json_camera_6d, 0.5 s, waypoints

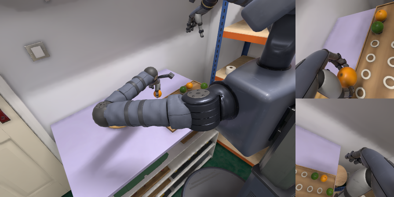R 246 -346 803, 11 78 62, -38 -54 75, 96, tips 15 -12 123, 21 106 124, 4 106 125, -13 107 122, -28 104 102. L 61 -34 956, 12 78 61, -9 62 -78, 42, tips 15 -18 124, 24 -75 126, 6 -75 125, -10 -42 56, -22 -41 51. Base. Camera 706, -11 -78 -62
{"right": {"position": [0.246, -0.346, 0.803], "rotation": [-0.919, 0.318, -0.234, -0.378, -0.539, 0.752], "gripper": 0.096, "thumb": [0.015, -0.012, 0.123], "index": [0.021, 0.106, 0.124], "middle": [0.004, 0.106, 0.125], "ring": [-0.013, 0.107, 0.122], "little": [-0.028, 0.104, 0.102]}, "left": {"position": [0.061, -0.034, 0.956], "rotation": [0.989, -0.037, -0.145, -0.091, 0.624, -0.776], "gripper": 0.042, "thumb": [0.015, -0.018, 0.124], "index": [0.024, -0.075, 0.126], "middle": [0.006, -0.075, 0.125], "ring": [-0.010, -0.042, 0.056], "little": [-0.022, -0.041, 0.051]}, "base": [0.000, 0.000, 0.000]}

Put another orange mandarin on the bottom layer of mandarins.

{"right": {"position": [0.246, -0.346, 0.803], "rotation": [-0.919, 0.318, -0.233, -0.378, -0.539, 0.752], "gripper": 0.096, "thumb": [0.015, -0.012, 0.123], "index": [0.021, 0.106, 0.124], "middle": [0.004, 0.106, 0.125], "ring": [-0.013, 0.107, 0.122], "little": [-0.028, 0.104, 0.102]}, "left": {"position": [-0.060, -0.008, 0.948], "rotation": [0.991, -0.046, -0.125, -0.070, 0.623, -0.779], "gripper": 0.028, "thumb": [0.015, -0.034, 0.121], "index": [0.023, -0.066, 0.124], "middle": [0.006, -0.067, 0.123], "ring": [-0.010, -0.043, 0.056], "little": [-0.021, -0.041, 0.051]}, "base": [0.000, 0.000, -0.001]}
